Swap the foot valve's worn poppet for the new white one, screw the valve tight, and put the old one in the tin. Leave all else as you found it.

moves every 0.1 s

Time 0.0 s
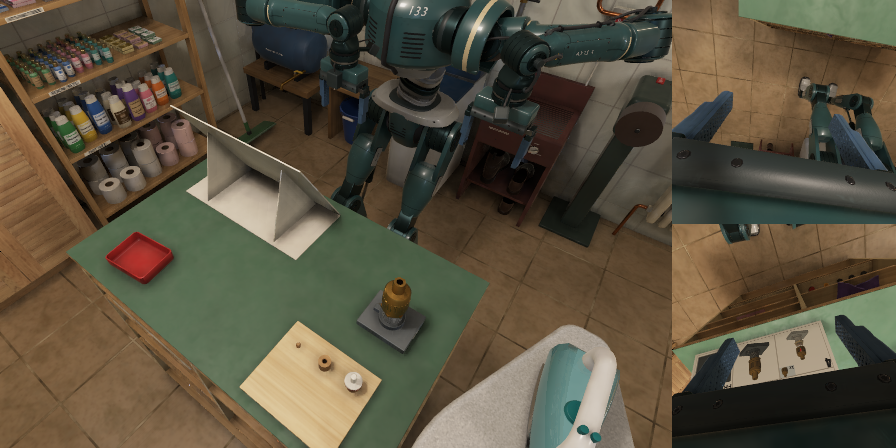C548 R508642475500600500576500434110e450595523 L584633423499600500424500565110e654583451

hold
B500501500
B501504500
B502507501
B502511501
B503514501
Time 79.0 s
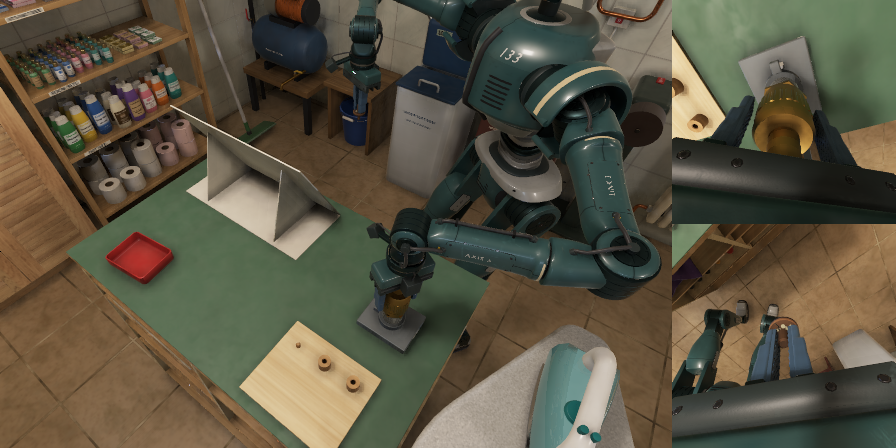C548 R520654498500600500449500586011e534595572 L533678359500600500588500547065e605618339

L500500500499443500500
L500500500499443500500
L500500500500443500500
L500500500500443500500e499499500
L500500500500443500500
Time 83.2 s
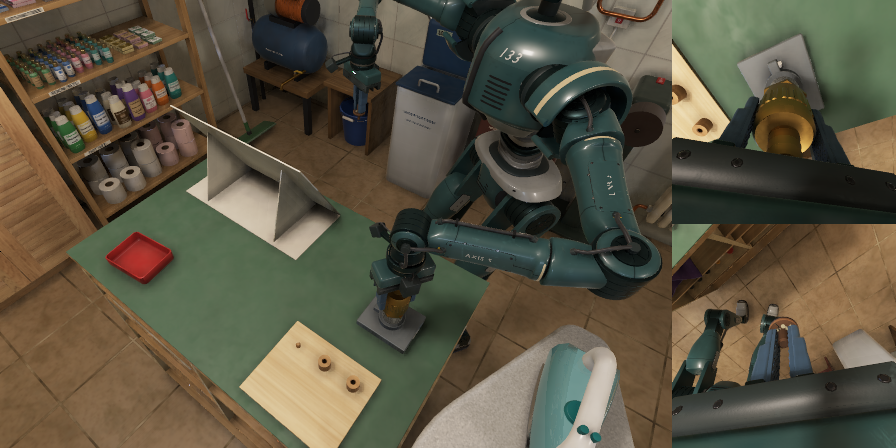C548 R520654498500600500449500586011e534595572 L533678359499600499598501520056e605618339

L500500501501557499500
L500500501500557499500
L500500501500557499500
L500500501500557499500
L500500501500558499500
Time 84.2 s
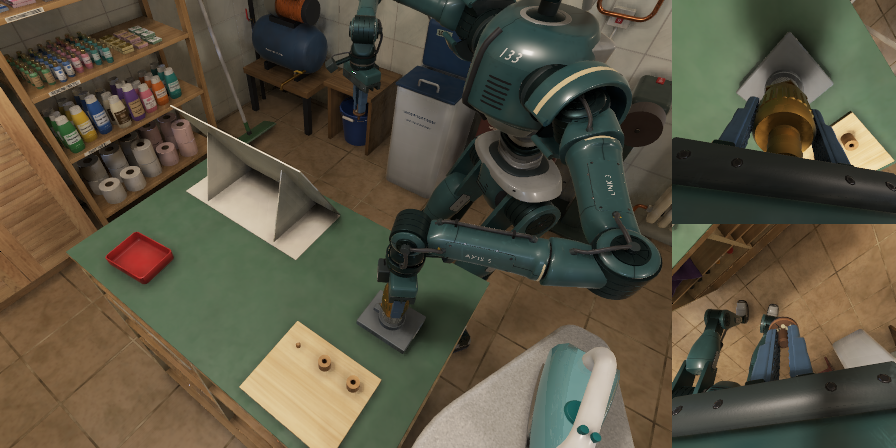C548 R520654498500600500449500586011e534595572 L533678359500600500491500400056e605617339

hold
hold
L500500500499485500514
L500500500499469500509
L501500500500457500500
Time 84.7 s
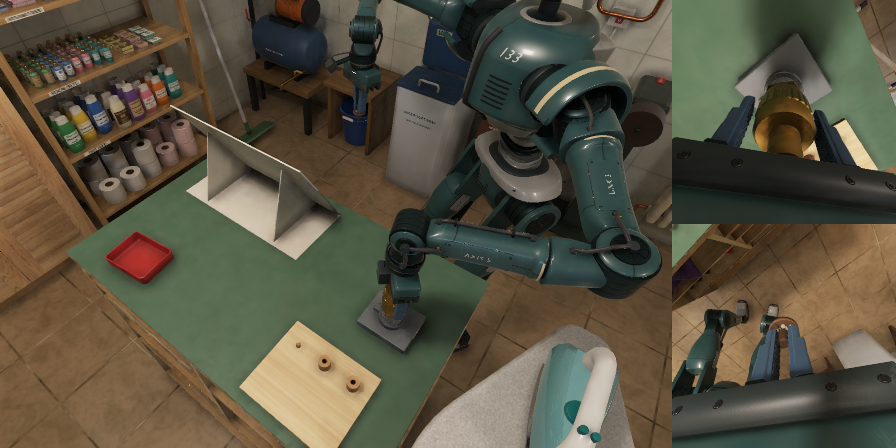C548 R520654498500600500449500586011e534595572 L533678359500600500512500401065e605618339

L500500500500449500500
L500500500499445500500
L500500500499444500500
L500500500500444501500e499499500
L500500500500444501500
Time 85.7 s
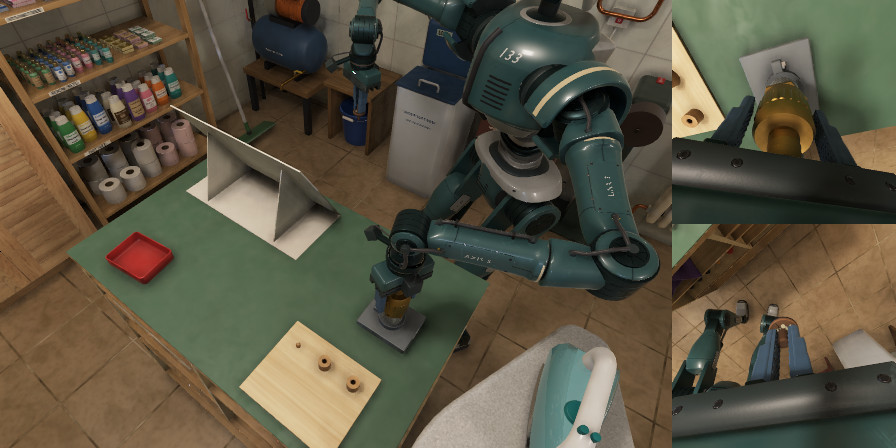C548 R520654498500600500449500586011e534595572 L533678359500600500587500549063e605619339

L500500500500494500500
hold
hold
hold
L500500500500514500500
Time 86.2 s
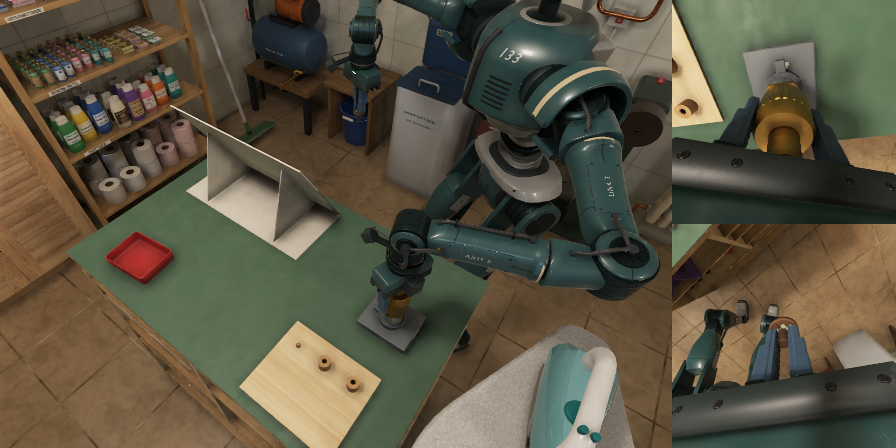C548 R520654498500600500449500586011e534595572 L533678359500600500586500551055e605619339

L500500500500528500500
L500500500500539500500e498497500
L500500500500546500500
L500500500500549499500
L500500500500549499500
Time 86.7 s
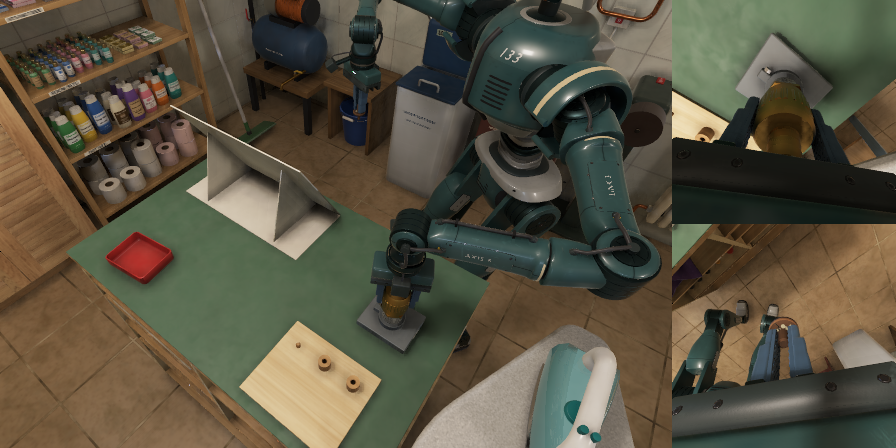C548 R520654498500600500449500586011e534595572 L533678359499600500596500472055e605618339

L500500500500545499500
L500500500500540499500
L500500500500532499500
L500500500500525499500
L500500500500520499500
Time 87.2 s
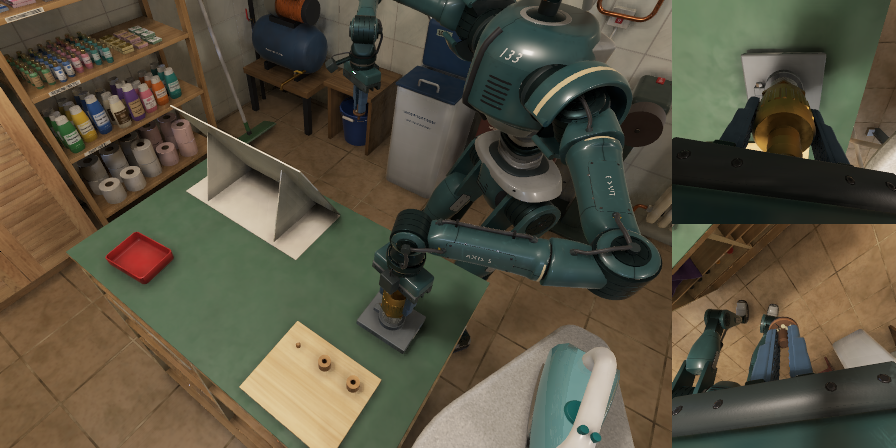C548 R520654498500600500449500586011e534595572 L533678359499600500561500421055e605618339

L500500500500516499500
L500500501500512499500
L500500501500508499500
L500500501500505499500
hold
hold
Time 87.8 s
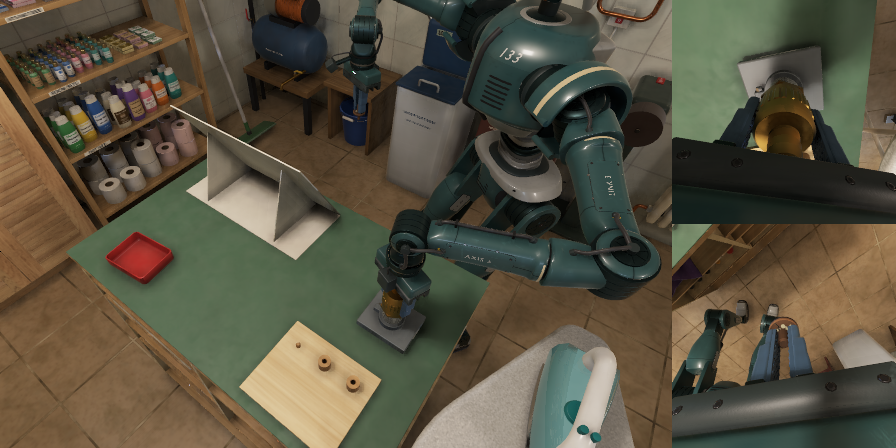C548 R520654498500600500449500586011e534595572 L533678359500600500550500413055e605618339

L500500500499502500517
hold
hold
L500500500500501499500
L500498500
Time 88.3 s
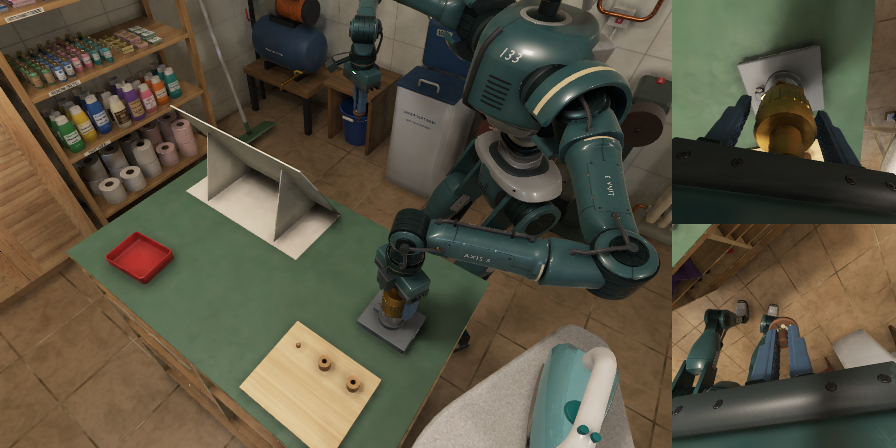C548 R520654498500600500449500586011e534595572 L533678359500600500548500412072e605618339

L500488500
R500498500 L500476500
R500490500 L500460499e500487498
R500479500 L500449501
R500464500 L504448513
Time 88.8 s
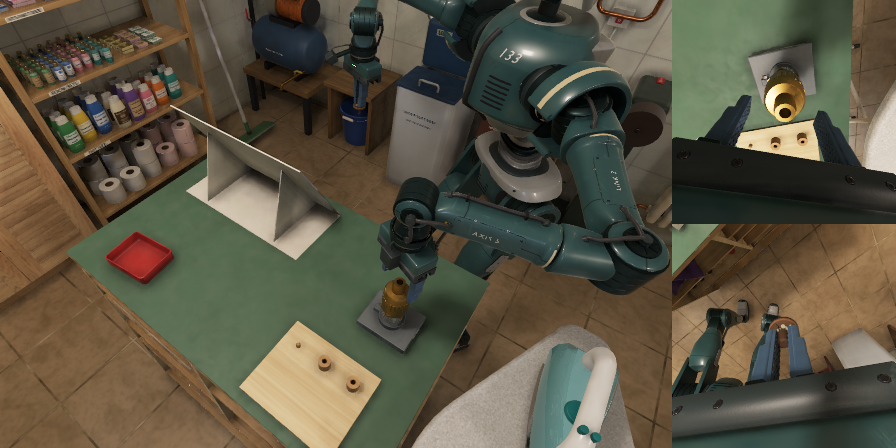C548 R520648498500600500449500586011e534593572 L533658360500600500548500412072e605614338

R500453500 L509455526
R500449500 L514471538
R500452500 L517486546
R500463500e503482496 L514493539
R500476500 L509496527
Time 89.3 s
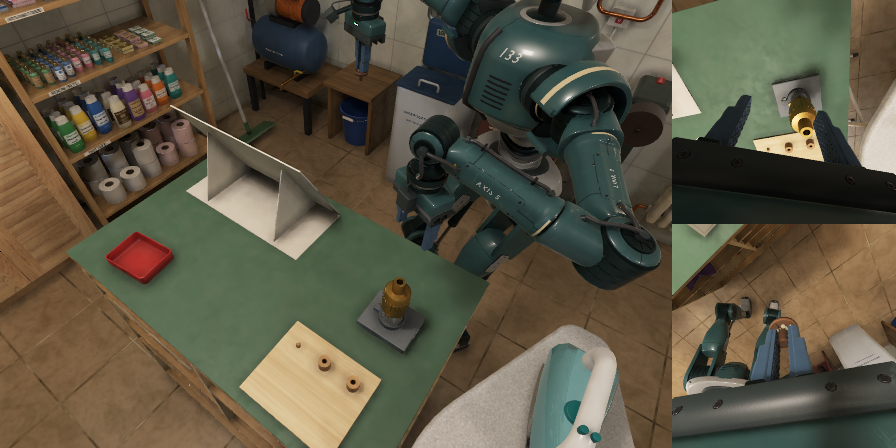C548 R520623498500600500449499586011e536583571 L541646380500600499548499412072e601612339

R500489499 L505499513
R500497499
hold
hold
hold
B500498502
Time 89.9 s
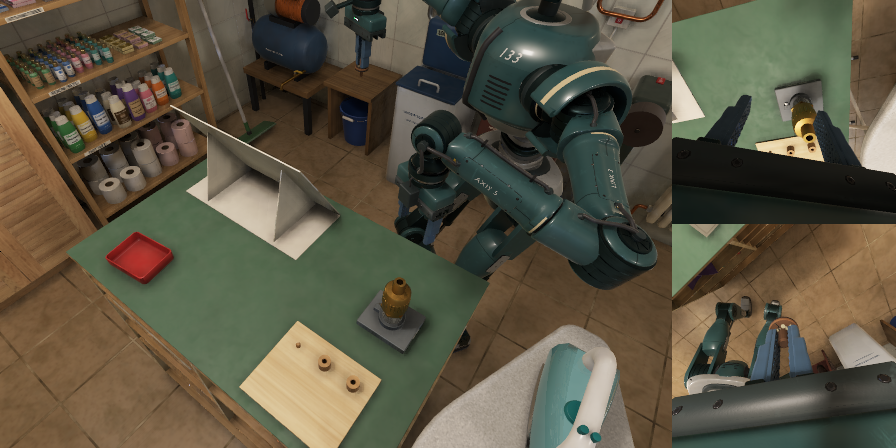C548 R520622498500600501449499586011e536582570 L542646382500600500548500412072e600612339

B501496505
L500500501 B502493509
B502489513
B502486516
R500500501 B503483519
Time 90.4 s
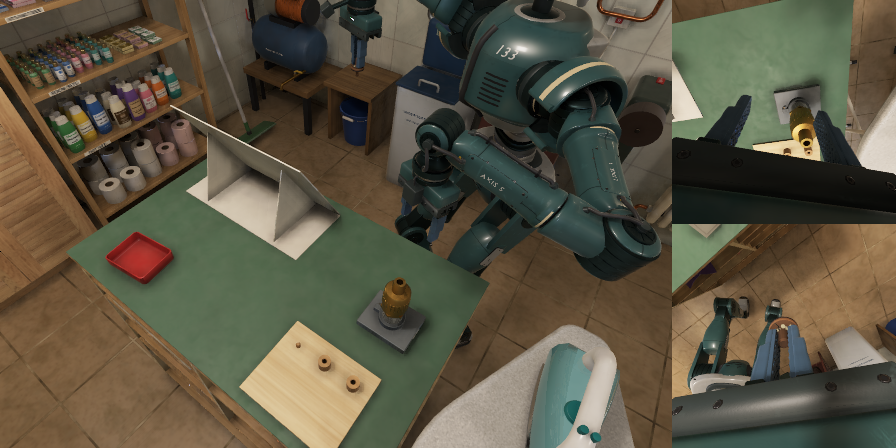C548 R517622499500600501445499583011e531582571 L544646384500600500552500414072e603612343

B504481523
L499500500 B505478526
B506476529
B506474532
B506471534
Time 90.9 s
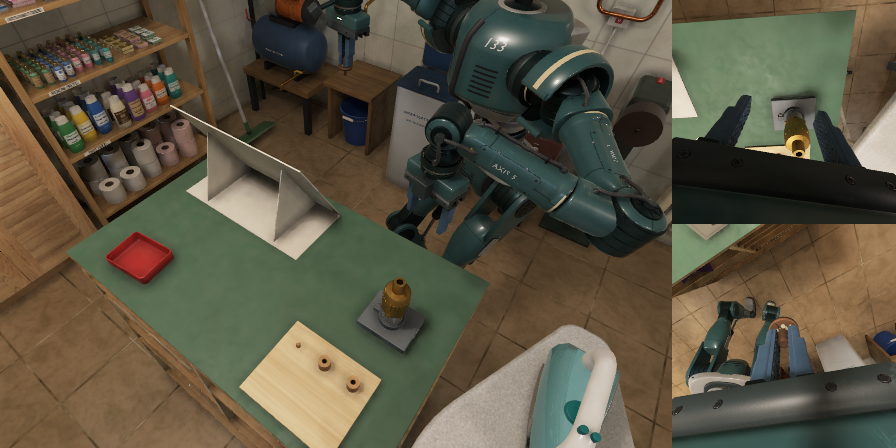C548 R509622500500600501436499577011e515582573 L548646388500600500561500421072e611612353

B506469536
B507468538
B508466541
B508465542
B508464543
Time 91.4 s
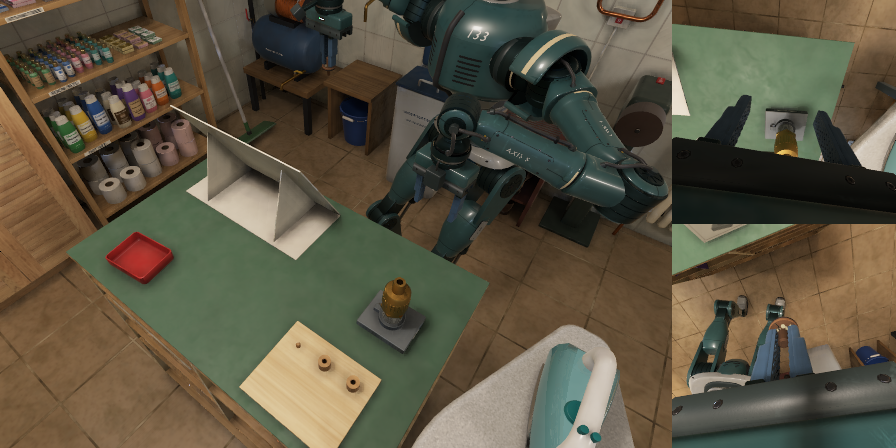C548 R498622500500600500425499566011e493582573 L554646396500600500573500431072e622612371

B508463544
B509462545
B509462546
B509462546
B509462545
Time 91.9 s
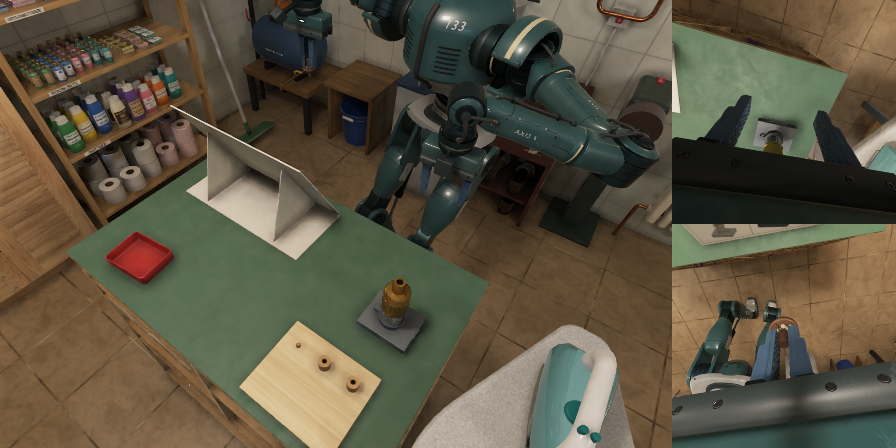C548 R485622497500600500414499551011e468582569 L559646405500600500584500445072e630612392

B508463544
B508464544
B508464543
B508465542
B508467540
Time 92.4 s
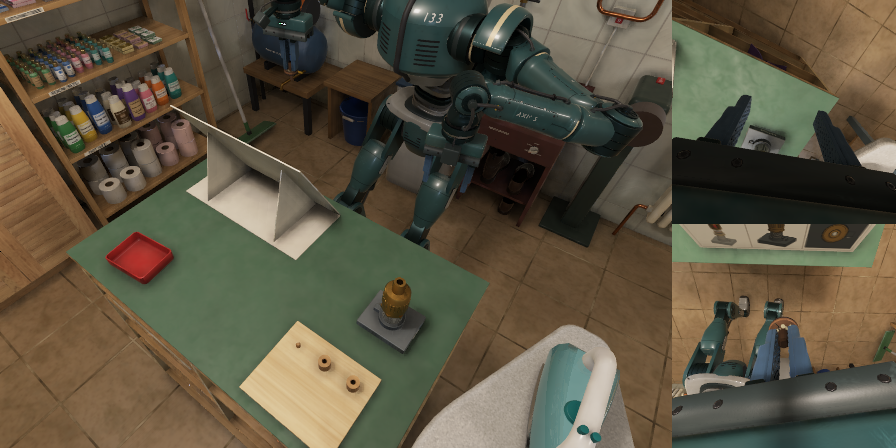C548 R474622493500600500407499536011e445582561 L562646414500600500592500460072e634612414

B507469538
B506470535
B506472533
B506474531
B505477528
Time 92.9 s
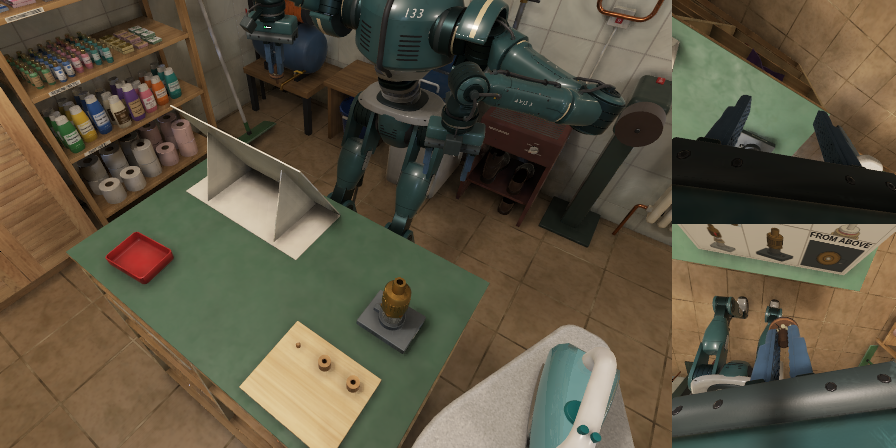C548 R465622488500600500403499524011e427582551 L563646422500600500596500472072e635612431

B504479525
B504482521
B503485518
B502488515
B502490512
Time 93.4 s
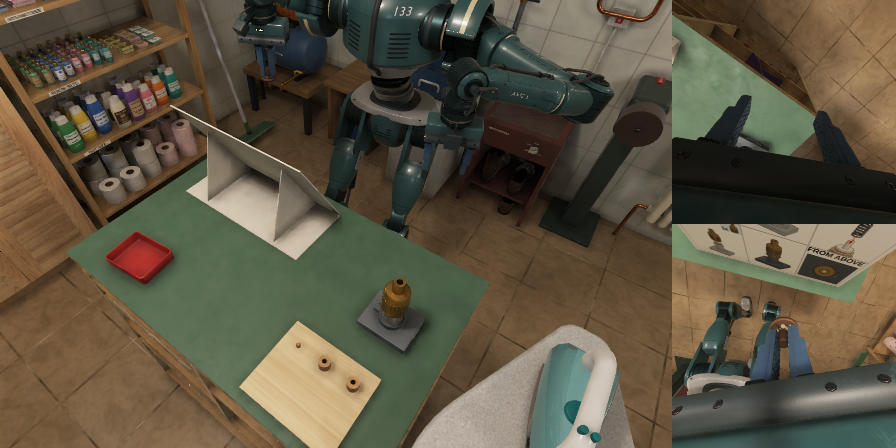C548 R461622485499600500401499517011e418582545 L564646426500600500598500479072e634612442

B501493508
hold
B500499502
B499497504
B496493509
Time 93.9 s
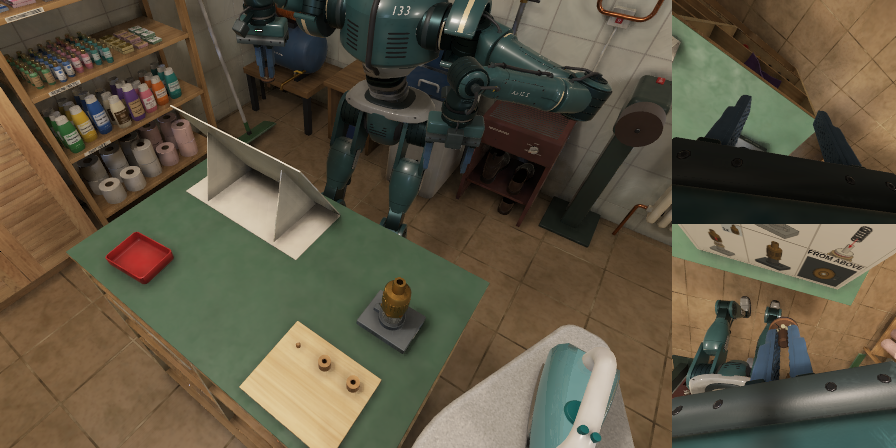C548 R461622485499600500401499515011e416582543 L565647428500600500598500481072e634612445

B494489514
B492485519
B490482523
B489479527
B488477531
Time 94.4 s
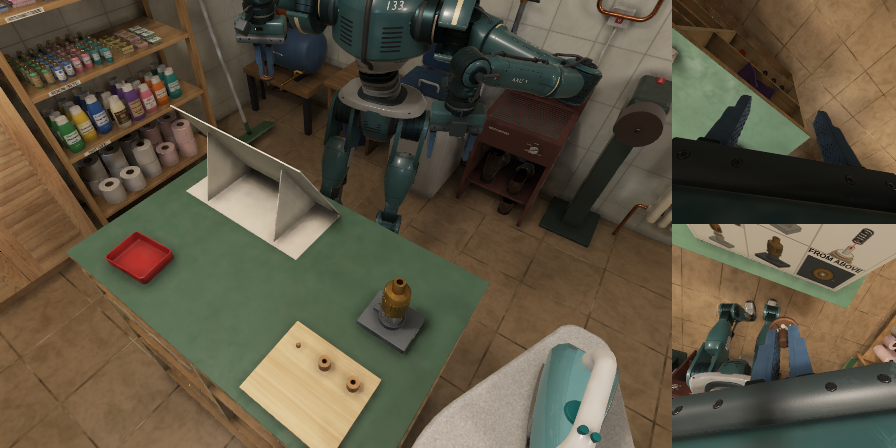C548 R460622487499600500400499506011e411582541 L568646439500600500599500490072e636612460

B486474535
B484471538
B484468541
B483467544
B482465547
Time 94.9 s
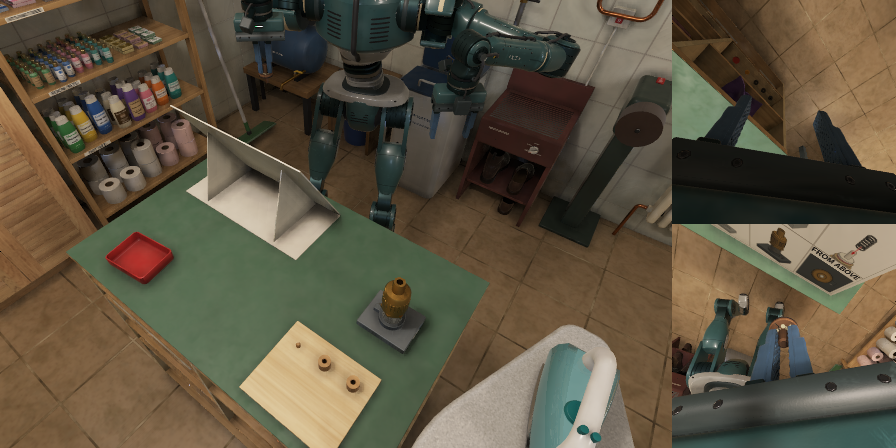C548 R459622490499600500400499490011e402582536 L574646460500600500600500506072e637612491

B481464548
B481462549
B480462550
B480461551
B480461551
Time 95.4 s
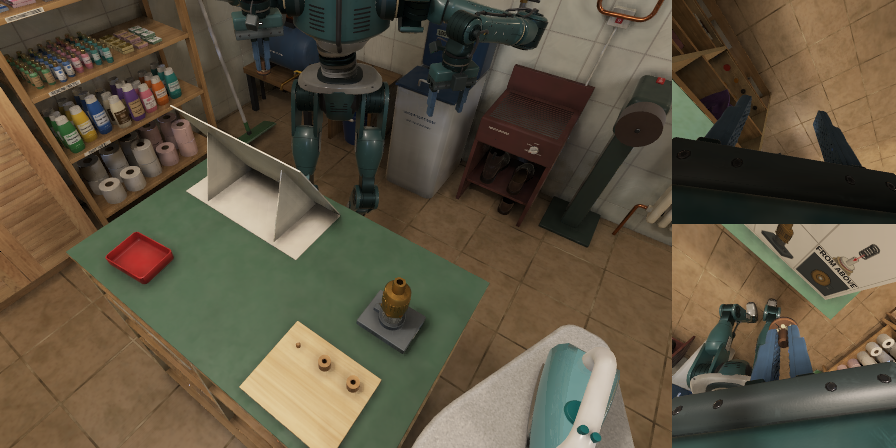C548 R457622494499600500404499471011e392582528 L575646487500600500597500525072e632612529

B481462550
B481463549
B481463548
B481465547
B482467544
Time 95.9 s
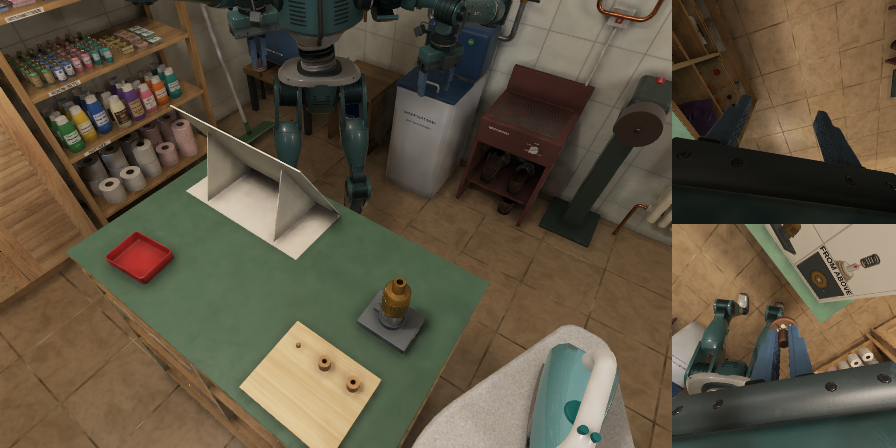C548 R454622498499600500411499454011e384582519 L572646512500600500590500543072e619612565

B484468541
B485470539
B486473536
B487477532
B489480528
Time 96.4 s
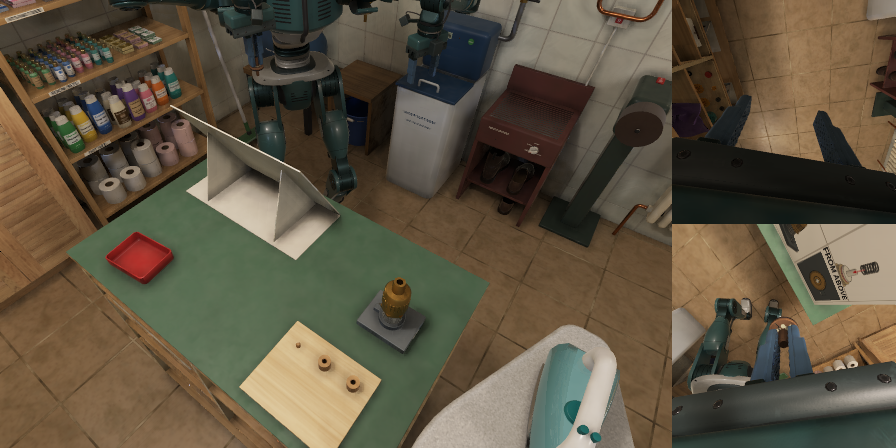C548 R452622499499600500419499442011e379582510 L566646531500600500584500555072e605612590

B490482523
B492485519
B494489515
B496493510
B498496505
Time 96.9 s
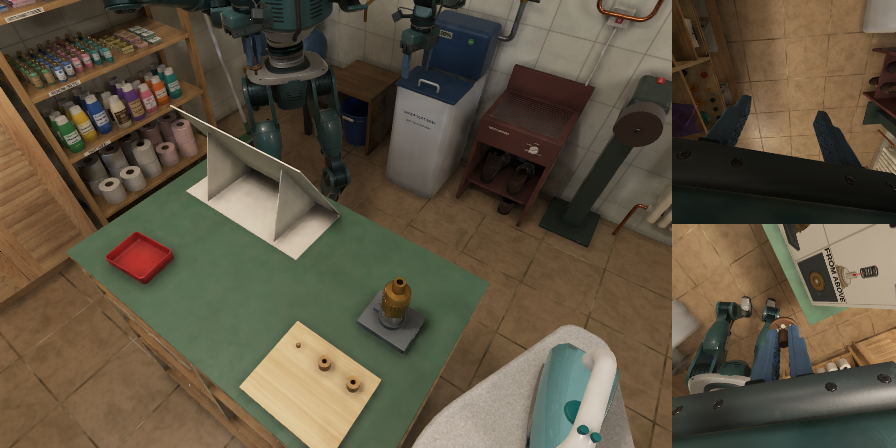C548 R451622500500600500422499437011e377582506 L563646538500600500580500560072e597612601

hold
hold
hold
hold
hold
R492499492499501499500
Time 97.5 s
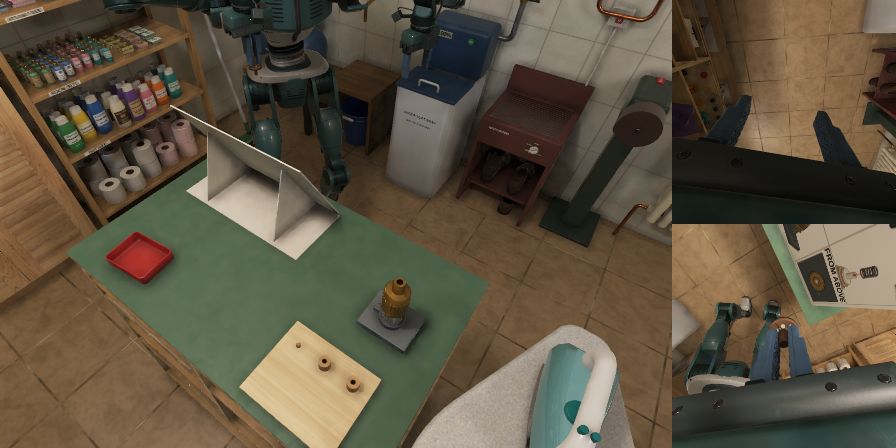C548 R451622500500600500422499437011e377582506 L563646538500600500580500560072e597612601

R483499482497502499500
R472498471495502498500
R463498462493503498500
R459497457492504497500
R458497455492504497500
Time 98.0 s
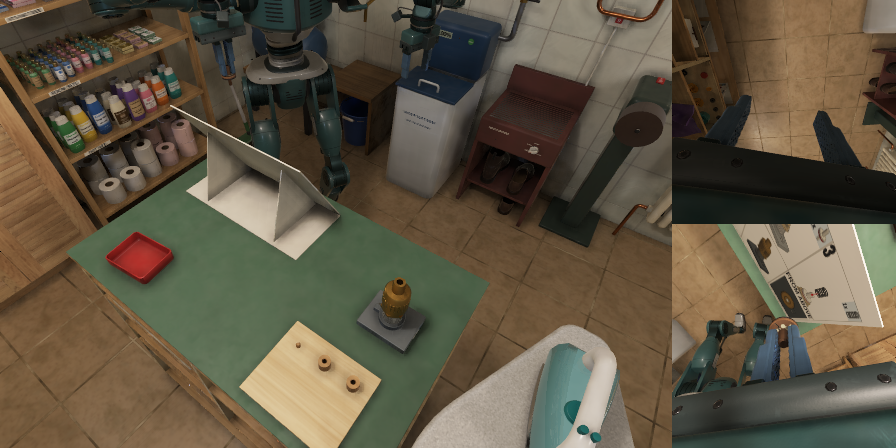C548 R434621483504599489419497441011e364588513 L563646538500600500580500560072e597612601

R457497455492503497500
R457497455491503497500e480507517
R457496454491504497500
R457496454491504497500
R457498454491504497500
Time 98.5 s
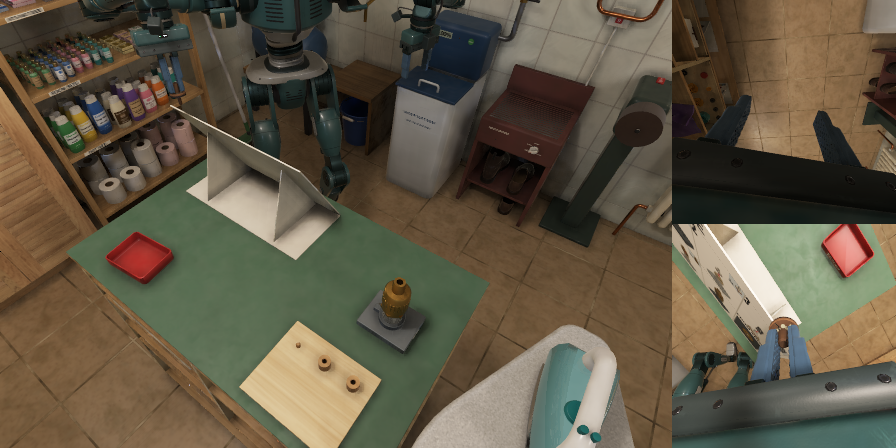C548 R410619458508596474415493448011e354593521 L563646538500600500580500560072e597612601

R457500454492504496500
R459504454491504495500
R461511454490504495500
R465521454489504495500
R470530456489505495500
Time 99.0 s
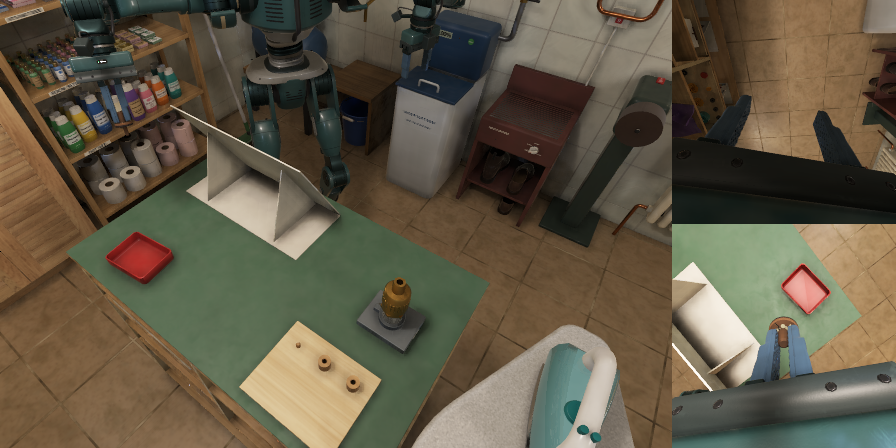C548 R389622435514590459411493455011e352597523 L563646538500600500580500560072e597612601

R478539461489505495500
R485547466489504494500
R491552472490504494500e501512498
R496555476491503495500
R502557480491503495500
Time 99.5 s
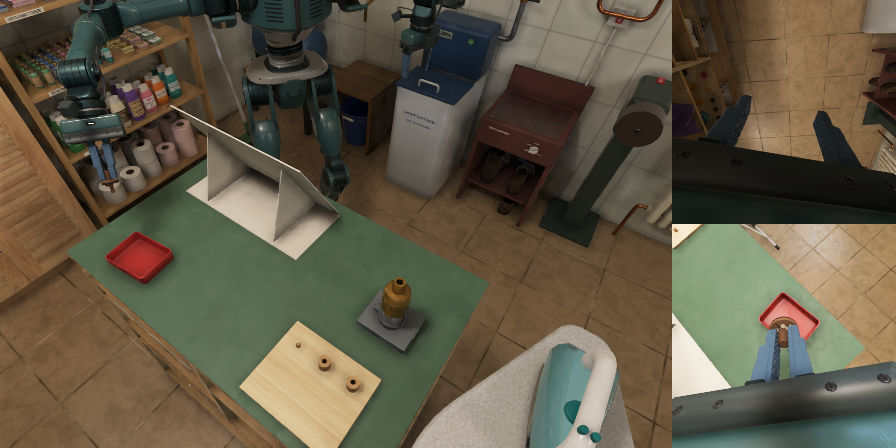C548 R379650415519579441407495464011e352605521 L563646538500600500580500560072e597612601

R504558482492503494500
R504556484492503494500
R504552485493503495500
R504539489495502496500
R503526493496501497500
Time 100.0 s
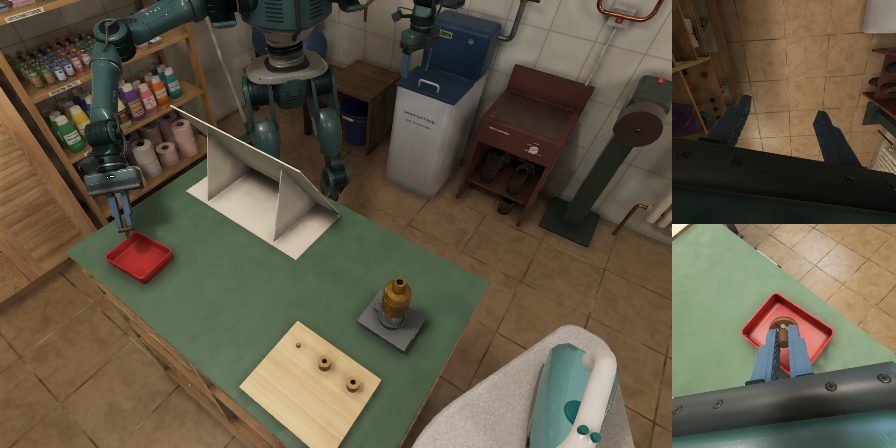C548 R380678407522569431405499469011e358616516 L563646538500600500580500560072e597612601

R502513496
hold
hold
hold
hold
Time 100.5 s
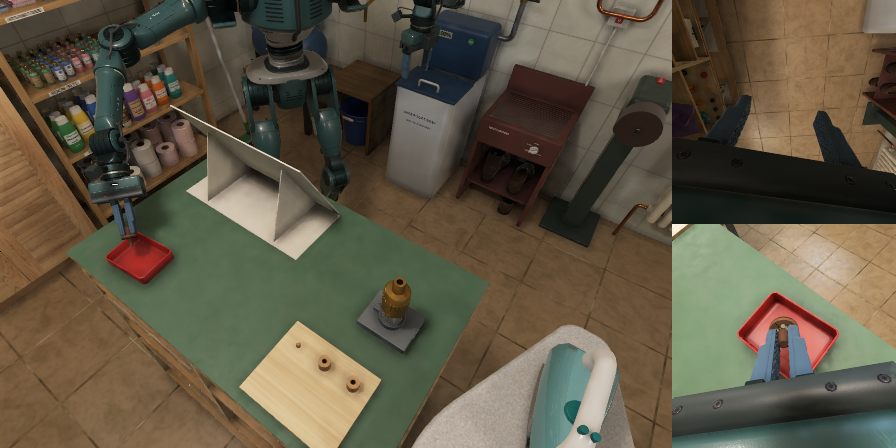C548 R380681406522567429405500470011e360618515 L563646538500600500580500560072e597612601

R501508499
R502517497
R503525496
R503528495
R502523496
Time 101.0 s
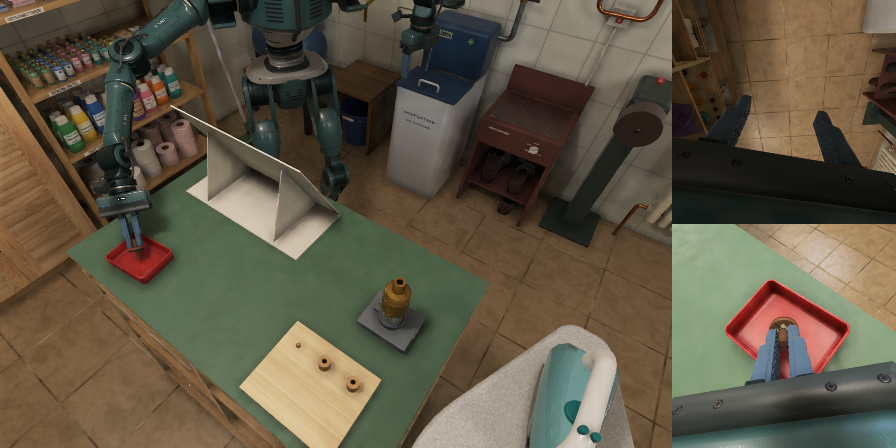C548 R382692404523567429405500470011e365625512 L563646538500600500580500560072e597612601

R500516499500500500519
R500508500
R500502500
hold
hold
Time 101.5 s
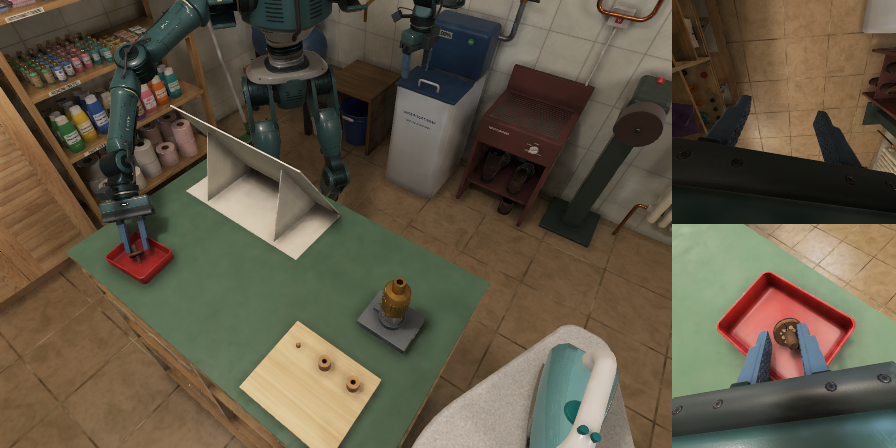C548 R381695404523567429405500470030e368629512 L563646538500600500580500560072e597612601

hold
R498491507500500501504
R495481515500500501512
R491472523501500500500
R489467529503500500512
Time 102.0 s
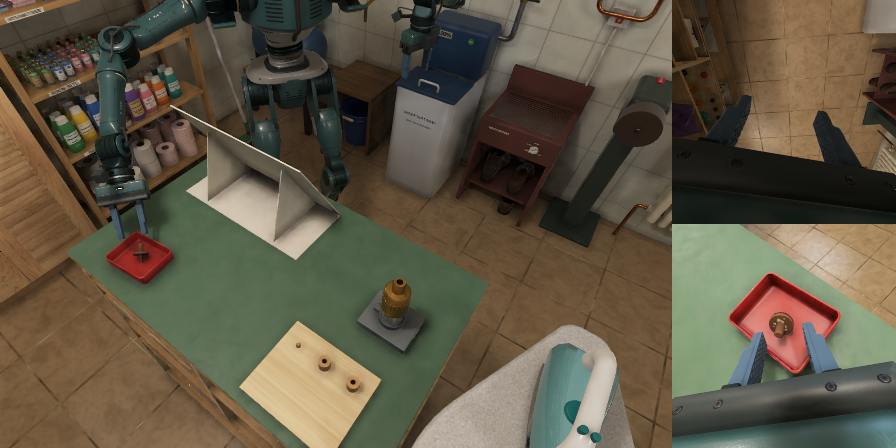C548 R379686412522568430405499470046e358620517 L563646538500600500580500560072e597612601

R486461533506500501500
R484456535508500502514
R483453536510500503500
R483453536511500503514
R483454534511500503500
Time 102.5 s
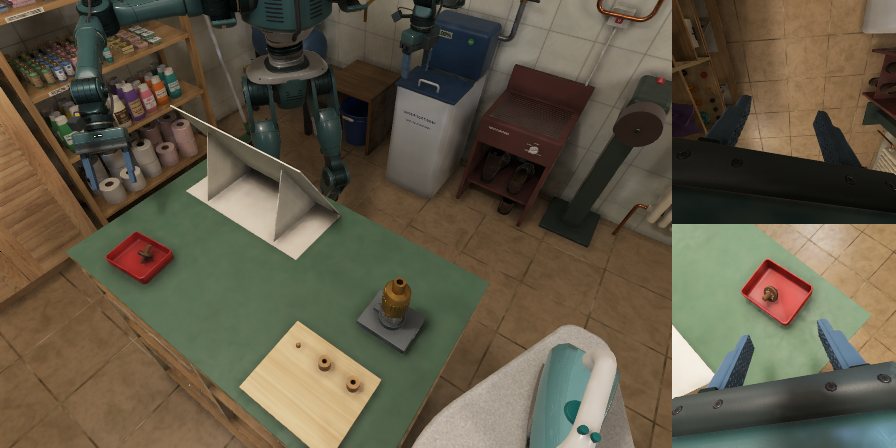C548 R371664429518578440405500470073e344607534 L563646538500600500580500560072e597612601

R484457531510499503507
R488467524508499502500
R492479516506500501500
R496490508
R499496502
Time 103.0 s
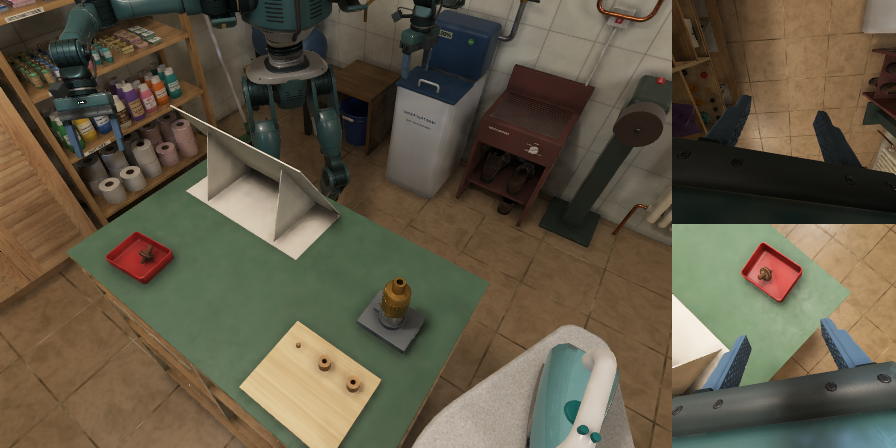C548 R365648441516585450405500470080e340605542 L563646538500600500580500560072e597612601

hold
hold
hold
hold
hold
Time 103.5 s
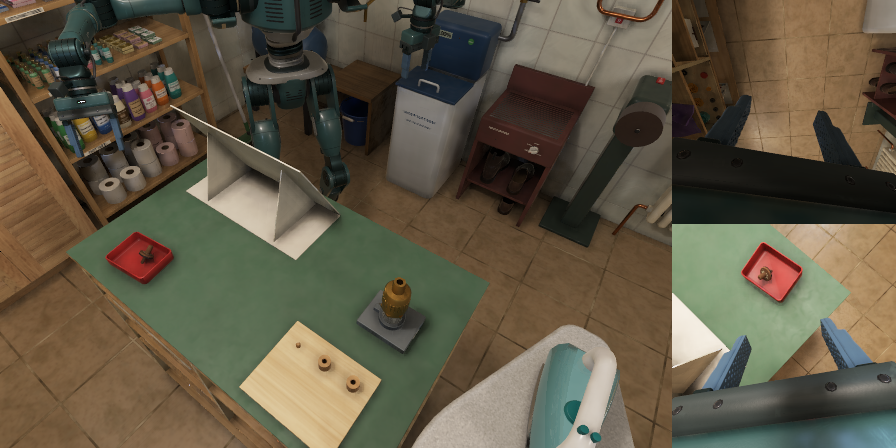C548 R365648441516585450405500470080e340605542 L563646538500600500580500560072e597612601

hold
hold
hold
hold
hold
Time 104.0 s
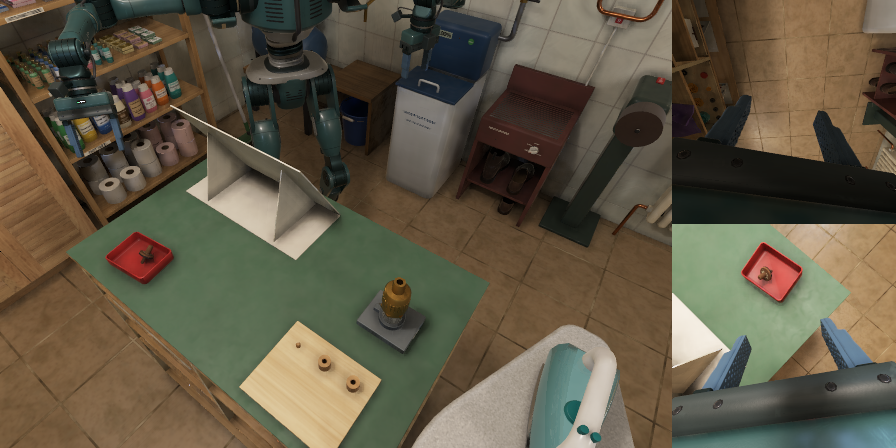C548 R365648441516585450405500470080e340605541 L563646538500600500580500560072e597612601

done
